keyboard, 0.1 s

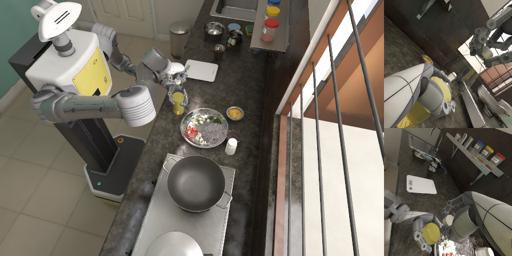R -71 851 857, 0 100 0, 84 0 55, 15, tips 16 35 132, 33 61 133, 5 72 136, -11 46 60. L -70 973 822, 3 11 -99, -100 -2 -3, 41, tips 15 -27 132, 25 -100 138, 8 -69 136, -11 -82 131. Camera 1094, 1 83 56, 100 -1 0

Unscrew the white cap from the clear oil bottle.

R> a1 q3 x14 L> x15 ring 0 -2 0
